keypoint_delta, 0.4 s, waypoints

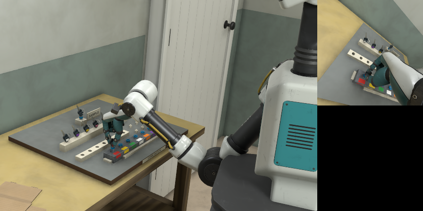R -93 688 1352, 1 100 0, -79 0 62, 0, tips 14 36 124, 16 56 126, 7 45 63, -10 43 55, -22 42 50. Base. Camera 773, 3 38 93, 100 -9 0

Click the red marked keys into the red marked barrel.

R500499500t501509497i501491497r500500500l500500500
